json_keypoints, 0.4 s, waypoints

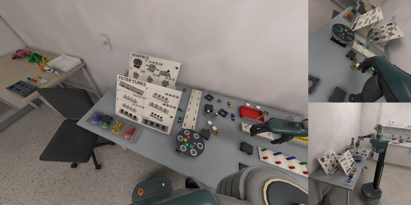R 178 -572 179, 0 0 -100, 72 69 0, 66, tips 15 6 124, 24 87 126, 6 87 125, -10 41 66, -21 39 60. Base. Head -14 51. Camera 123 -25 675, 61 -15 -78, -24 -97 0
{"arm": {"points": [178.4, -571.8, 298.5, 147.1, -601.3, 178.5, 209.1, -541.8, 178.5], "thumb": [15.1, 6.3, 124.4], "index": [23.9, 87.3, 125.5], "middle": [6.2, 87.4, 125.3], "ring": [-9.9, 40.6, 66.5], "little": [-21.4, 38.6, 59.9]}, "base": [0.0, 0.0, 0.000], "head": [-0.244, 0.890]}

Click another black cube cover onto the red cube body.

{"arm": {"points": [164.8, -606.5, 199.7, 132.0, -636.0, 80.1, 195.0, -577.5, 79.3], "thumb": [14.9, 6.5, 124.4], "index": [23.9, 87.1, 125.6], "middle": [6.2, 87.3, 125.3], "ring": [-9.9, 40.7, 66.5], "little": [-21.2, 38.6, 60.0]}}
